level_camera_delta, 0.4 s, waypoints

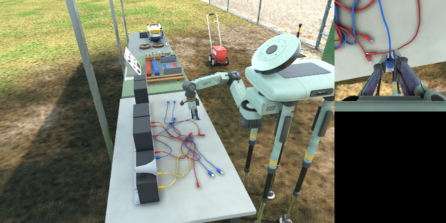R 134 894 1328, 15 99 -2, 15 0 99, 15. Base. Camera 1808, -4 53 85, 100 7 0

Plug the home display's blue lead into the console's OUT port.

R446498469500556501485 B500500500
